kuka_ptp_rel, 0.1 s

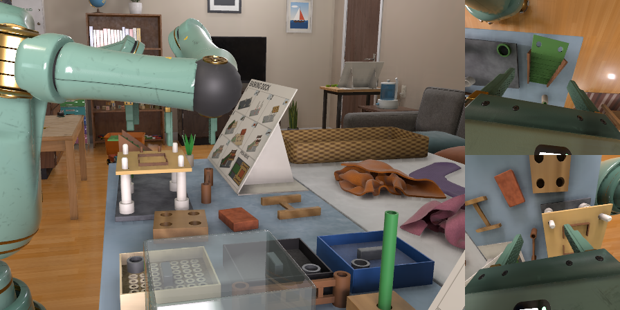R joints 93 38 -71 116 -139 132 133, 455 -146 168, 0 1 -100, -97 24 1, 83. L joints 89 59 -70 115 130 -124 70, 475 284 145, 1 0 -100, 45 89 0, 106. Torso joints 222. Base. Camera -1 -1081 360, 50 84 -21, 86 -51 0

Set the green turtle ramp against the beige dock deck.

R: PTP_REL {A1 -0.47, A2 3.34, A3 -0.43, A4 -1.49, A5 0.52, A6 -2.39, A7 -5.01}
